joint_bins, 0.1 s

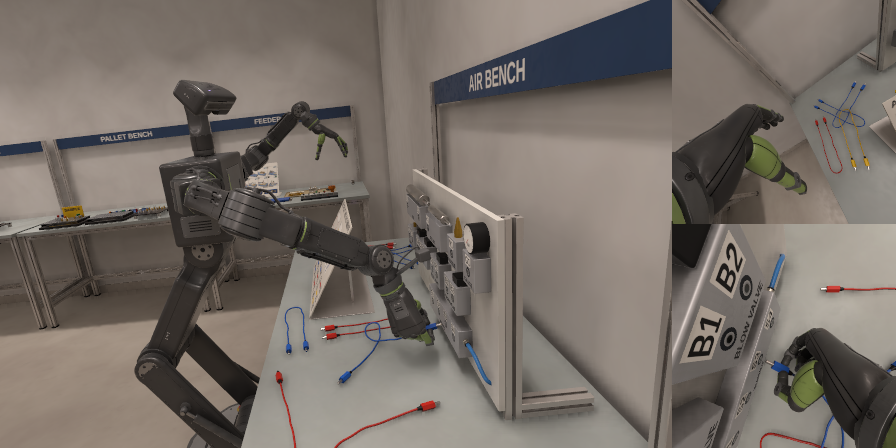R joints 88 57 -119 79 -106 40 -36, 584 -395 58, 52 50 -69, 0 -81 -59, 1, tips 17 34 106, 19 56 109, 7 45 63, -10 43 56, -22 42 51. L joints 106 86 -69 104 89 -91 18, 404 448 412, -1 -1 -100, -100 1 1, 96, tips 15 12 123, 21 -106 124, 4 -106 125, -13 -107 122, -28 -104 102. Torso joints 457. Base. Camera 398 -1228 554, 0 97 -25, 99 -2 -11

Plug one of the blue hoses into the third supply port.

128 128 128 127 129 128 127 0 128 128 128 128 128 128 128 128 128 128 128 128 128 128 128 128 128 128 128 128 128 128 255 128 128 128 128 128 128 128 128 128 128 128 128 128 128 128 128 128 128 128
